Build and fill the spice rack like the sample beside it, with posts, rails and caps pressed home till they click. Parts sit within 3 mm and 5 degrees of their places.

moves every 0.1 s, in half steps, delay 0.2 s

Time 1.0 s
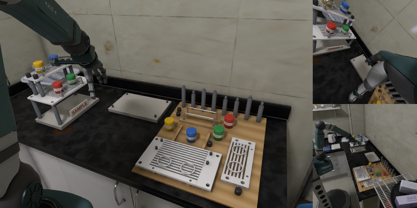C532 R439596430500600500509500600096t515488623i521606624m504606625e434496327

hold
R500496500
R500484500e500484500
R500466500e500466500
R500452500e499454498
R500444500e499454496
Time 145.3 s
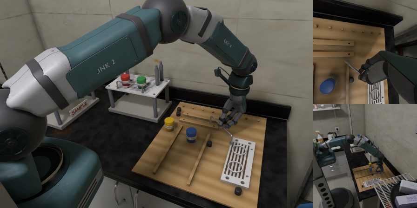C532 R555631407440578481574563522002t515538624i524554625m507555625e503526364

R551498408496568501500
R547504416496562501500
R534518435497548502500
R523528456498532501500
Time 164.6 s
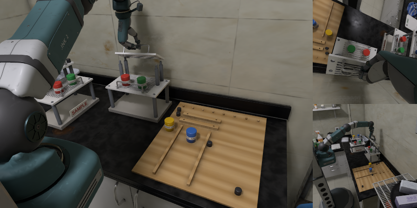C532 R475578490551574543435566463000t515540624i524549625m507548626e450515393

R509510496484498502500
R508508494485498503500
R502508489491500501500
R497508485496500501500
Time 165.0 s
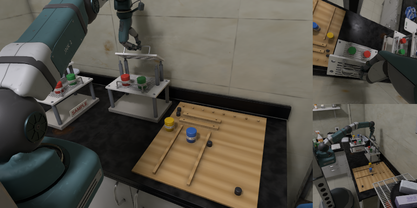C532 R476579489550577539435563458000t515540624i524549625m507548626e451523397

R493506483
R491510482
R493514483
R493514483
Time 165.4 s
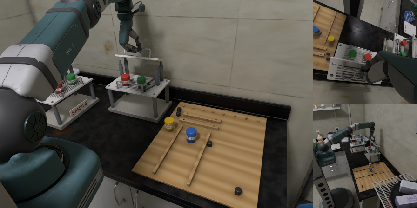C532 R475581486549580534434560454000t515540624i524549625m507548626e451523397

R493516488
R495518489
R496518491
R497516492
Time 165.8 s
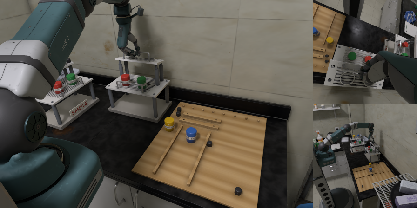C532 R474584483549580534434560454000t515540624i524549625m507548626e450516394

R495514494
R495512494
R500510497
R506508501
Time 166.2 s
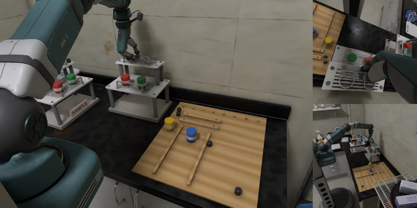C532 R473588482549580534434560454000t515540624i524549625m507548626e449514393

R507506502
hold
hold
hold
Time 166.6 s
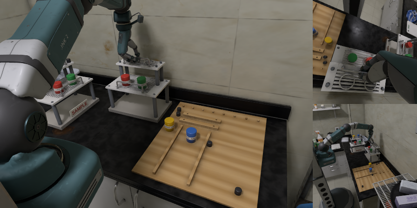C532 R474590481549580534434560454000t515540624i524549625m507548626e450515393

R500500500t500503499i499499500m500500499
Rt500496500i500506501m500508500
Rt500488500i501512500m500516500
Rt500486500i501517501m500517500
Ri500517500
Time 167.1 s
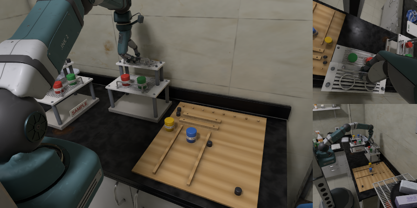C532 R474590481549580534434560454000t515539624i524551626m507553625e450515393

Ri499509499
hold
hold
hold
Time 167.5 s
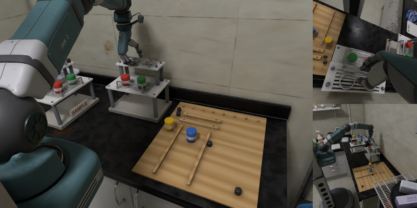C532 R474590482549580534434560454026t515527624i524568626m507567625e450515393

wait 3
R496494498t500496500i500504500m500504500
R491486494
R486476491500498500500
R485468486
R489452485503508500500
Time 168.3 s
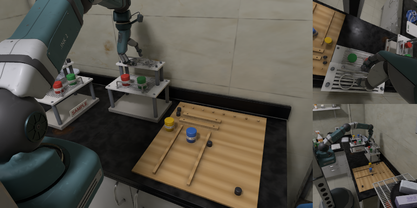C532 R473589481549580534434560454030t515524624i524570625m507570625e449514393

R498440487504522499500
R516448488510542500500
R531468492513560501500
R540482493516570501500
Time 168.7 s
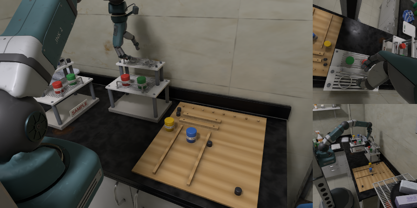C532 R471579478552579533432561460034t515522624i524572625m507571625e448507389

R541492495517570503500
R541496492518570504500
R541502492518570507500
R542504494518570507500
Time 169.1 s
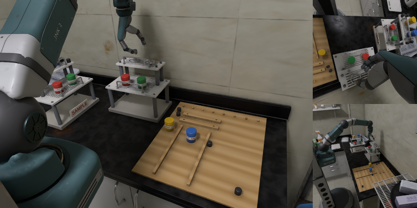C532 R478574476562577514422562501034t515522624i524572625m507571625e451503386

R542504494519570509500
R541504492520570510500
R541502492520570510500
R544502493519568513500
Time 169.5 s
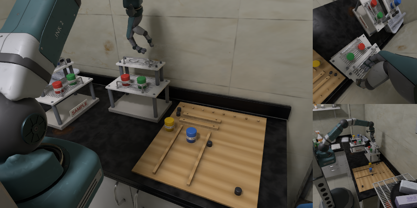C532 R487575474560580493431556547034t515522624i524572625m507571625e454500383

R543504491521568515500
R545504490522568513500
R546504489523566515500
R546504489523566518500
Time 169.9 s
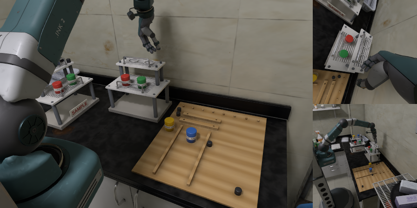C532 R494576472547586479455543578034t515522624i524572625m507571625e458498380

R545506487523566518500
R545506487526566518500
R545510484527566520500
R545518484527564520500
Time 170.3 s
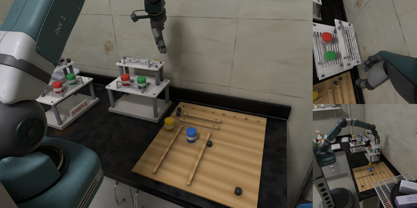C532 R504577469522595477500524597034t515522624i524572625m507571625e462495375

R545530484528562522500
R545552484528560522500
R541572485527554520500
R531592488521538515500
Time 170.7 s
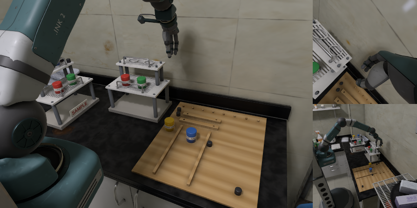C532 R512581467500600491542508590034t515522624i524572625m507572625e465493371

R517604493513522508500
R508612497505510504500
R503612498
R502610499
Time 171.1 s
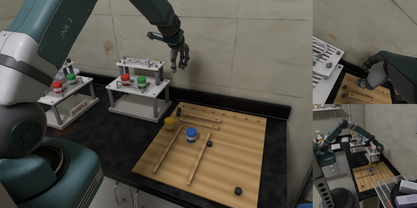C532 R518599465489599508566502575034t515522624i524572625m507572625e470498374

R500608500
R500602500
R500592500
R499572498
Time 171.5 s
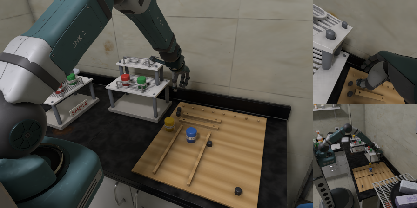C532 R518622465488599508567502574034t515522624i524572625m507572625e475510381

R499550498
R500526500
hold
hold
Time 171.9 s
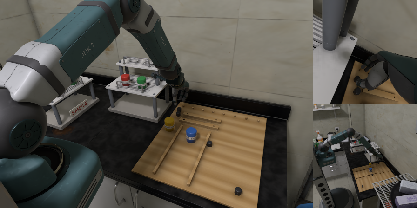C532 R518637465488599508567502574034t515522624i524572625m507572625e477520386

hold
R502512499t500505500i500496500m500495500
R502524499
R502532499i500496500m500495500
R500528500t500504500i500496500m500495500
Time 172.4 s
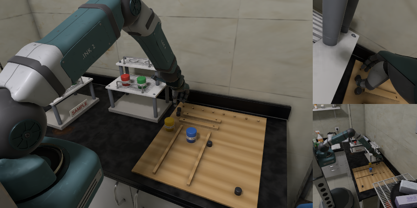C532 R518640465488599508567502574032t515523624i524571625m507570625e478522386

R499524498i500496500m500495500
R500516500t500503500i500496500m500495500
R500510500t500503500i500496500m500495500
Rt500503500i500496500m500495500
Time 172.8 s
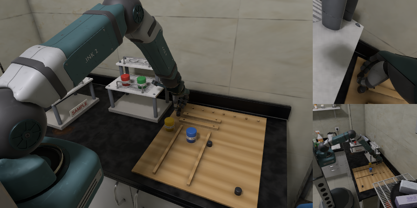C532 R518646465488599508567502574020t515529624i524565625m507563625e479526388

R500500500t500499500i500496500m499500500
Ri500496500
Ri500495500
Rt500503499i500499499m500498499
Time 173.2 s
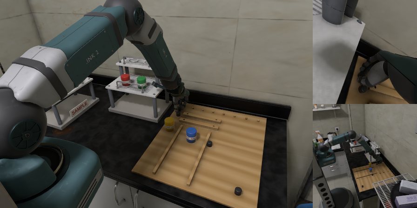C532 R518647465488599508567502574015t516530624i524560625m507560626e479527388

Rt500509498i499499499m500496498
Ri499499499
R500498500i499497499m500496499
R500488500t501508498i499495499
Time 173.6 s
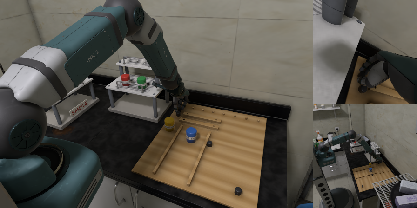C532 R518647465488599508567502574014t515530624i524559625m506559625e479527388

R500474500t501510497i499495498m500495498
R500452500
R500430500t501510498m500494498
R500408500i499495499
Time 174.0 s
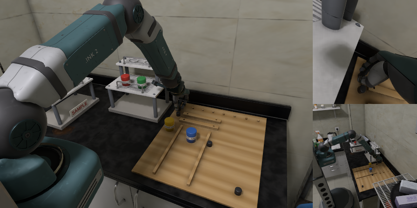C532 R518644465488599508567502574013t515531624i524559625m506559625e478525387

R500392500500500500500
R500384500
R499382498t501511497i499494498
R497382500t501512496m500494497
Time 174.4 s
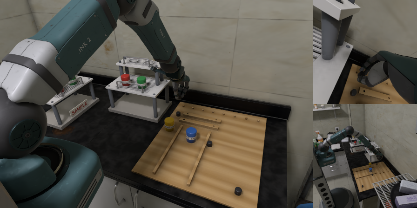C532 R518626465489599509567501574013t515531624i524559625m506559625e476513383

R494384502t501510497i499495498m500495497
R480388510500496500500
R461396518500492500500
R436414527500488500500
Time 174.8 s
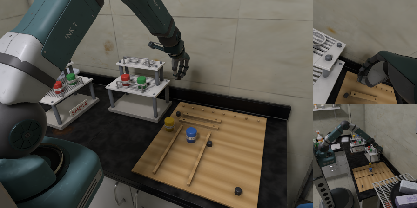C532 R518602465489599509567501574012t515531624i524559625m507559625e471499375

R417434536498484501500
R402456542498482501500
R395470547500480500500
R390480546500480500500
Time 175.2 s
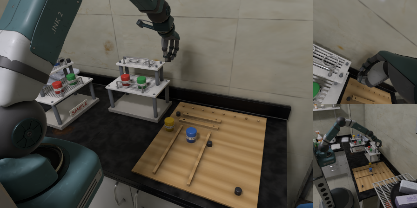C532 R506584469488599508561501579012t515531624i524559625m507559625e463491370

R390480546500480500500
R390480546500480500500
R391480548500480500500t501512497m499494498
R388484547500482500500t501511497m499495498
